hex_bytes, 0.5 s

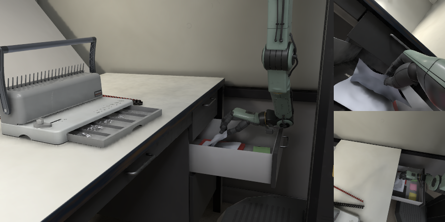R 244 506 1411, -63 73 27, -67 -69 27, 0, tips 20 47 150, 28 64 151, 5 61 151, -16 59 146. Camera 619, -1 27 96, 100 3 0

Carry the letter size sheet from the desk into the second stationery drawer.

8036CE81D8D380C817FFF800800800800800800800800800800800800
